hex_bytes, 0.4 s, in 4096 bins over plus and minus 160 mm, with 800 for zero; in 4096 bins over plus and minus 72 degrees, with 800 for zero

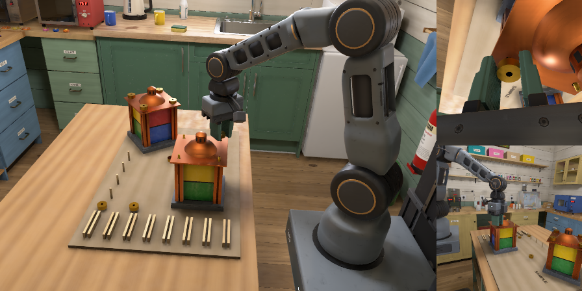R 30 465 839, 0 100 0, -84 0 -55, 24. Base. Camera 649, 3 52 86, 100 -5 0

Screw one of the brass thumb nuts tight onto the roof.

7FF7FA831800800800FF0800800800
